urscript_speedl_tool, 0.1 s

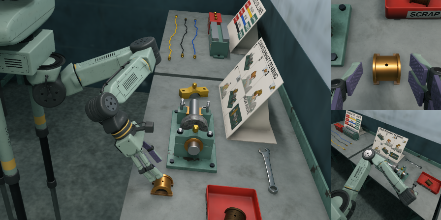R 15 700 764, 63 78 -6, -9 0 -100, 66. Base. Camera 1651, 4 55 84, 100 -6 0

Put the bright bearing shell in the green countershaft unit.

speedl(in_tool([-0.050, 0.009, 0.081, 0.00, 0.00, 0.00]), a=5)
rq_move(115)
set_base([0.000, 0.000, 0.00])
